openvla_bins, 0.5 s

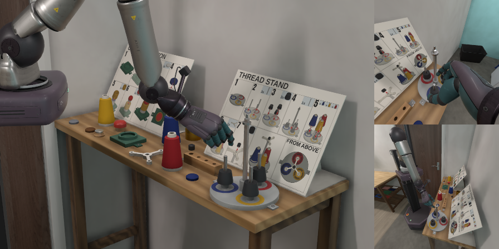R 85 41 1489, 34 61 72, 83 16 -53, 38, tips 15 10 124, 15 83 126, 7 43 74, -10 41 66, -22 39 59. Base. Camera 674, 0 -95 -32

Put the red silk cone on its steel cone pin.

97 119 162 126 58 106 101 128 128 128 128 128 128 128 128 128 128 128 128 128 128 128 128 128 128
